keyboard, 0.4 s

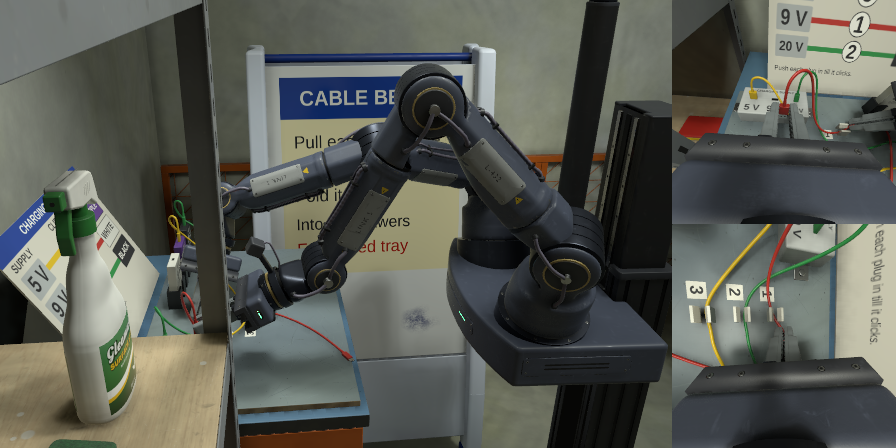R -266 600 997, -24 87 -44, -93 -34 -16, 2. L -218 531 843, -90 43 -10, -10 1 99, 14. Base. Camera 630, 0 38 92, 100 0 0

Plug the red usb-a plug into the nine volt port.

R> x2 L> a44 f13 s21 i1 x14
